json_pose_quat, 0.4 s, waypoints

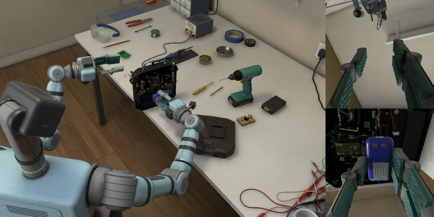R 618 -222 103, 72 68 -15, -11 -10 -99, 37. L 586 -49 280, 54 -83 -9, 82 50 28, 40. Camera -433 -417 1043, 72 13 -68, 18 -98 0
{"right": {"position": [0.618, -0.222, 0.103], "rotation": [0.599, -0.697, 0.301, -0.256], "gripper": 0.037}, "left": {"position": [0.586, -0.049, 0.280], "rotation": [0.632, 0.440, 0.593, -0.235], "gripper": 0.040}}

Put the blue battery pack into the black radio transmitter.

{"right": {"position": [0.618, -0.222, 0.081], "gripper": 0.000}, "left": {"position": [0.586, -0.049, 0.258]}}
